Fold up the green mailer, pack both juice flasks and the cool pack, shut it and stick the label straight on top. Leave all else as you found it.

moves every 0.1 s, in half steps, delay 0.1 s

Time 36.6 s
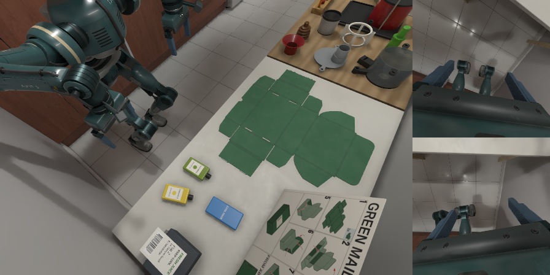C561 R424634332499600500460499408110e349574342 L467625424500600499460500408110e466583498

hold
R500496500 L500496500
R500488500e500486500 L500488500e500486500
R500474500e500472500 L500474500e500472500
R500462500e500462500 L500462500e500462500
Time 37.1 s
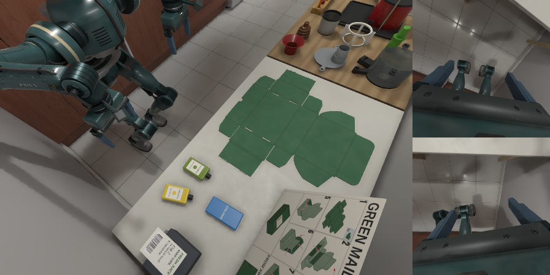C561 R424631332499600500460499408110e349572342 L467623424500600500460500408110e466582498

R500454500e500458500 L500454500e500458500
R500446500e500454503 L500446500e499452499
R500450500e500456503 L500450500e499456499
R500462500e500462500 L500462500e500462500
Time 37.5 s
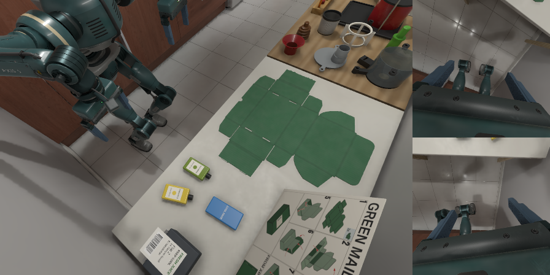C561 R424621332499600499460499408110e349563342 L467612424500600499460500408110e466572498

R500464500e500462500 L500464500e500462500
R500466500e500462500 L500466500e501464501
R500462500e500462500 L500462500e500462500
R500460500e500462500 L500460500e500460500
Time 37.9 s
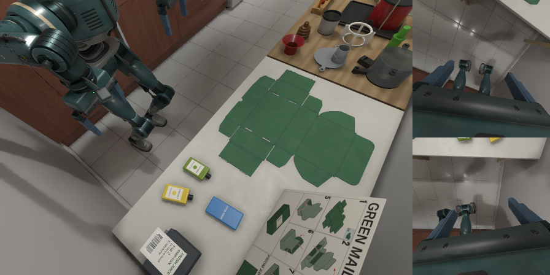C561 R424612332499600500460499408110e349555342 L467604424500600500460500408110e465564498

R500462500e500462500 L500460500e500462500
R500462500e500462500 L500462500e500462500
R500464500e500462500 L500466500e500462500
R500462500e500462500 L500462500e500462500
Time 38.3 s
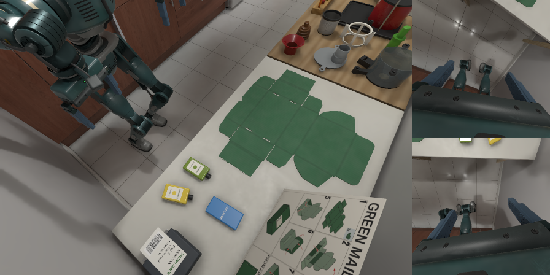C561 R424604332499600500460499408110e349546342 L467595424500600500460500408110e465555498

R500462500e500462500 L500462500e500462500
R500464500e500464500 L500464500e500464500
R500472500e500466497 L500472500e501468501
R500484500e500474497 L500482500e504474502
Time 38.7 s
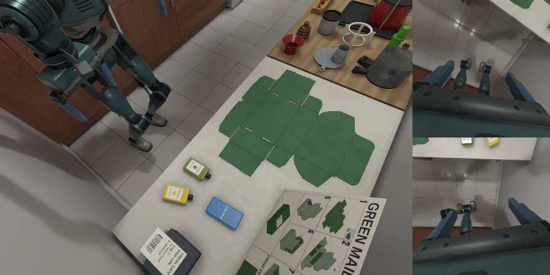C561 R424596332499600499460499408110e349538342 L467587424500600499460500408110e465547498

hold
hold
hold
hold
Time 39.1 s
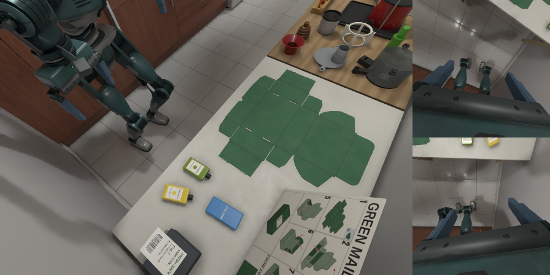C561 R424595332499600500460499408110e349534342 L467586424500600500460500408110e466544498

hold
R500498500 B501500500
B507502498
B516505494
B525508490
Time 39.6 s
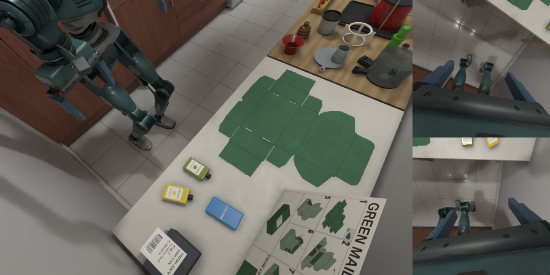C561 R425594332500600499460499408110e350534342 L468585423500600499460500408110e467544498

B534511488
B542513485
B548515483
B554517480
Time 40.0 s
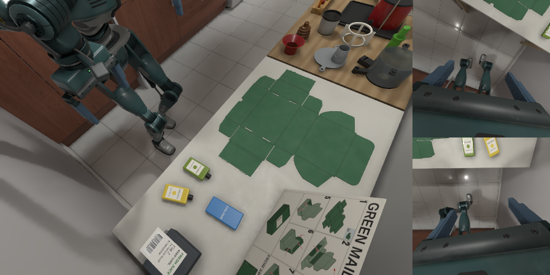C561 R436594328499600499456499410110e360534340 L483585417500600499456500410110e483544492

B559518478
B562519477
B564519477
B565519477
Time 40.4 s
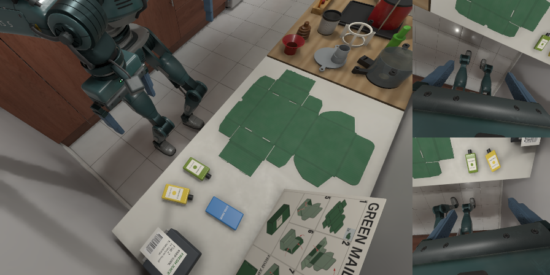C561 R454594319499600500450499413110e378534338 L507585406500600500450500413110e511544481

B563519477
B562519478
B559518479
B554516480
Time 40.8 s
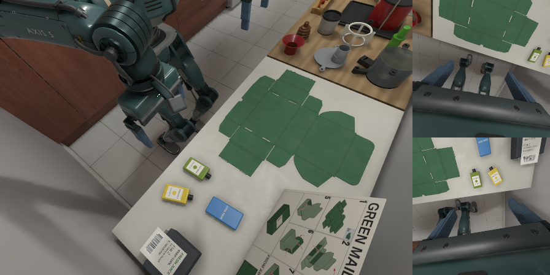C561 R471594311499600500445499416110e399534333 L529585394500600500445500417110e541544467

B548515482
B540513485
B533510488
B525508491
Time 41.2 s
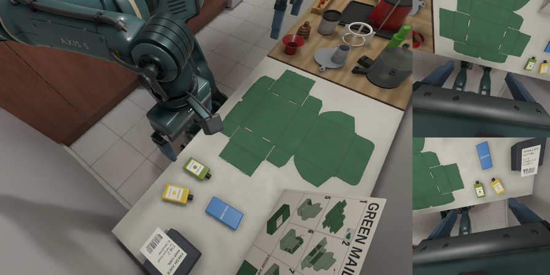C561 R486594301499600500440499420110e414534328 L549586381500600500440499420110e563544454

B517505494
hold
hold
hold
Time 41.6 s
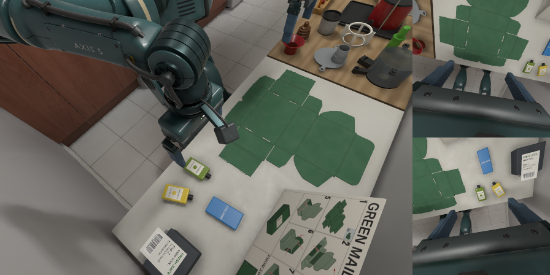C561 R490595299499600500439499421110e419534326 L554586377500600500439499421110e571544449

hold
hold
hold
hold
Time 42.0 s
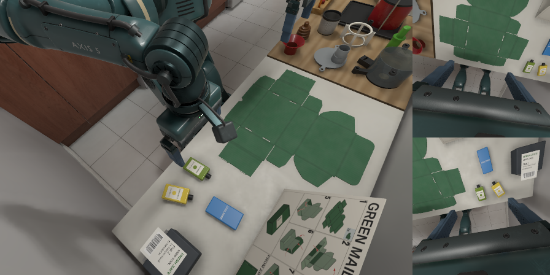C561 R489594299499600500439499421110e419534326 L553585377500600500439500421110e571544449

hold
E506512
E516531
E523547
E522545
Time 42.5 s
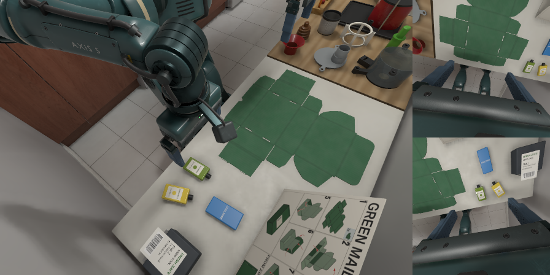C561 R489594299499600500439499421110e419534326 L553585377500600500439500421110e571544449

hold
hold
hold
hold
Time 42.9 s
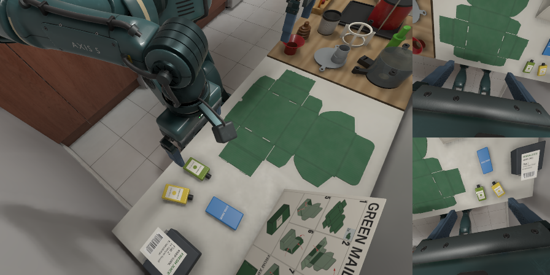C561 R489594299499600500439499421110e419534326 L553585377500600500439500421110e571544449

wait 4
L497502497499500502500
L491504492496498505500
L486508486494496511500
L478510479491494514500
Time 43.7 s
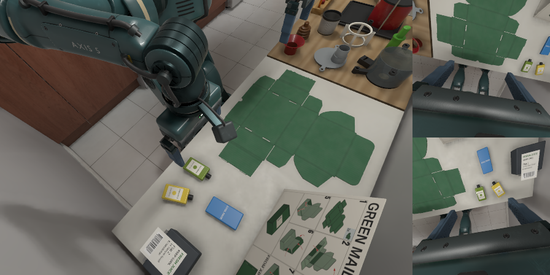C561 R489594299499600500439499421110e419534326 L552586376497600498440496420110e571544449

L472510474489490517500e504512498
L464510468486488523500e504514498
L460512464484486528500e507520498
L454508459483484533500e508524496
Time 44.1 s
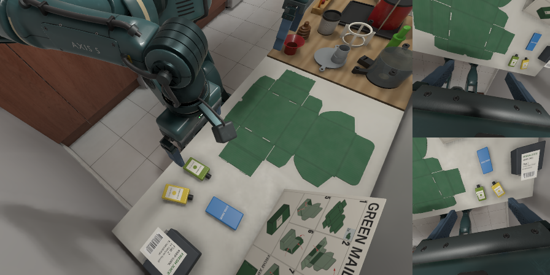C561 R489594299499600500439499421110e419534326 L545588370483598488448480417110e572547448

L449502455482480537500e508528496
L446498450481476542500e508532496
L445492447482474547500e510536498
L447482445483470551500e510538498
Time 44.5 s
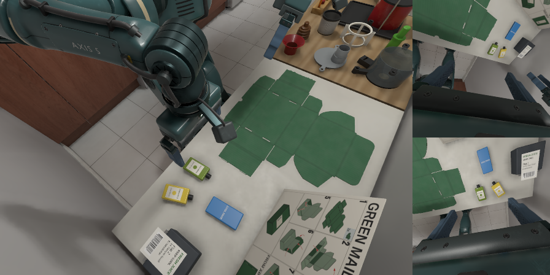C561 R489594299499600500439499421110e419535326 L534589359459586470471457415110e574553447

L451474444485466555500e508542496
L459464440487464562500e507544498
L470456439488462568500e507546501
L483448439491458573500
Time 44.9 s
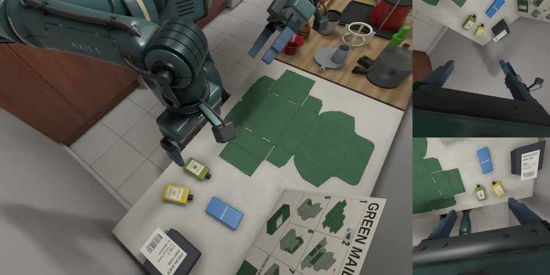C561 R489594299499600500439499421110e419534326 L524582346436558449516445418110e575562446

L500446440494456576500
L520446441498454581500
L542450444499454585500
L563458449503454588500
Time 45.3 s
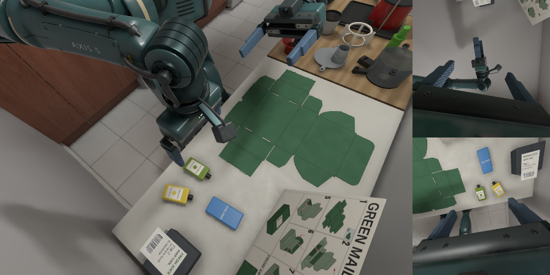C561 R489594299499600500439499421110e419534326 L524572335434521428564465431110e576574447

L582470454503452591500
L602488462504450592500
L617508472507450594500
L629530482508450597500
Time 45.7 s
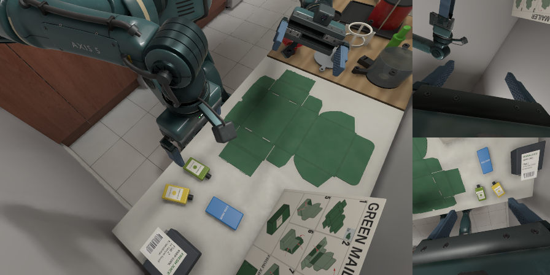C561 R489594299499600500439499421110e419534326 L546565324468484406588531465110e576586448

L633556496509448596500
L634584510509446596500
L629606526509444593500
L619628541511444590500e483554514
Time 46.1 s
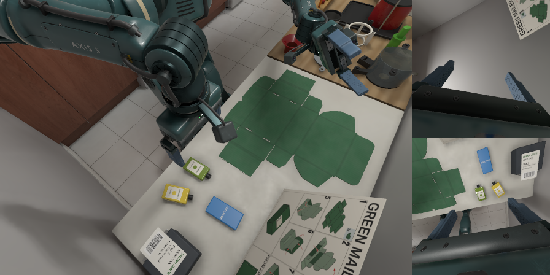C561 R489594299499600500439499421110e419534326 L575580324520486403550587498110e574598451

L609646557511442590500e486544517
L596658572512438588500e486542517
L588674591516434594500e490534518
L578668604516432594500e499514517
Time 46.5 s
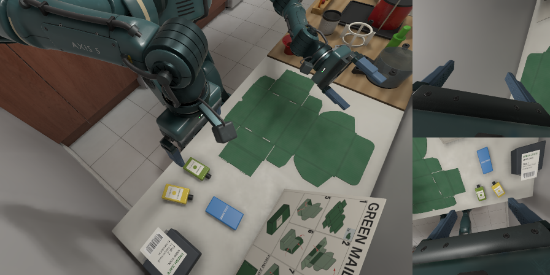C561 R489594299499600500439499421110e419535326 L595608336555517418489599513110e570610455

L565644603512434586500e507498516
L550614596508438574500e513488513
L537590587508442566500e514482511
L526572584507444558500e514480509
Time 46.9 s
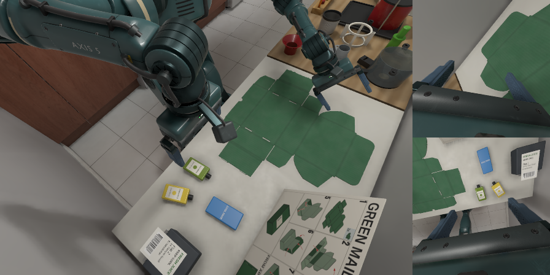C561 R489594299499600500439499421110e419535326 L611643360559567456423564494110e571611459

L515562582507446555500e514482511
L504550576506450549500e512484510
L499538570507452545500e511484509
L495530563507454542500e509484508
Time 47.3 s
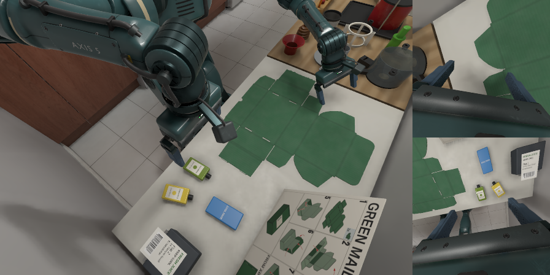C561 R489594299499600500439499421110e419535326 L613656377540589480413531462110e574607461

L490522556506456536500e509486508
L488514549507460532500e508488506
L485510543507466529500e506490505
L488506537505470525500e505492507
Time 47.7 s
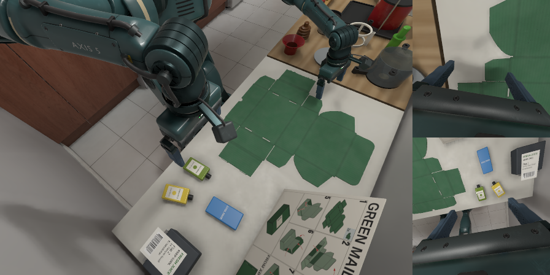C561 R489594299499600500439499421110e419535326 L611660389518598494424510436110e576604463

L490502528503474521500e505490507
L491500521503480518500e505492504
L492500516504484514500e503494503
L494500513502488510500
